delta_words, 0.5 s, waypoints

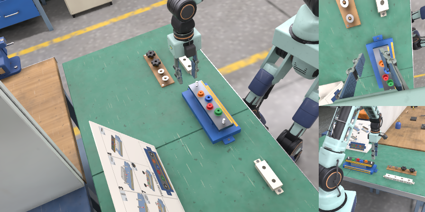R 4 719 702, 0 100 0, 92 0 38, 46. Camera 841, -11 78 62, 99 13 0

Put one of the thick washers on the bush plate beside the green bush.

R left 80 down 33 away 84 tipaway 0
